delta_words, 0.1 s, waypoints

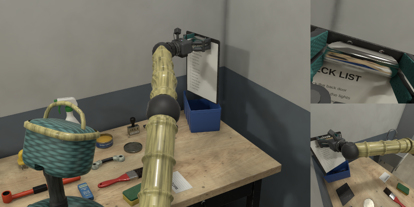R 192 582 1808, 80 0 60, 60 0 -80, 100. Camera 1013, -2 45 90, 100 4 0

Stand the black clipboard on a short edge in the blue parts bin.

R right 1 down 11 near 1 tipaway 0 close 10
